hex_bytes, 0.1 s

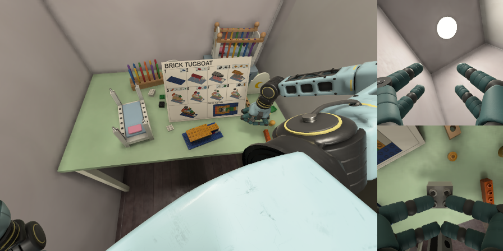R 306 587 394, 0 100 0, 95 0 -32, 12, tips 19 -14 109, 19 14 109, -19 8 105, -19 -8 105. L -315 169 9, 15 -95 27, 81 27 52, 46, tips 19 31 131, 19 -32 131, -19 -31 131, -19 31 131. Base. Head -34 57. Camera 659, 0 84 54, 100 0 0

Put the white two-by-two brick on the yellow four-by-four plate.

7686BD7D47FC80270EFFF800800800800800800800800800800800800800800800800800800957800800800800800800800800800800800800800800800800800
